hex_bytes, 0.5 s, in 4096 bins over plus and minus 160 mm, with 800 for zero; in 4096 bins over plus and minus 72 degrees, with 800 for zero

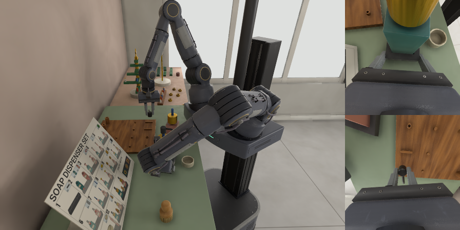R -125 571 1007, 0 100 0, -98 0 -20, 23. L -45 648 665, 13 76 63, 98 0 -21, 88. Base. Camera 672, 0 50 86, 100 0 0

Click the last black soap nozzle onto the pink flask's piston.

A086805157F9801C70E227FF8047FE800800800443800800800
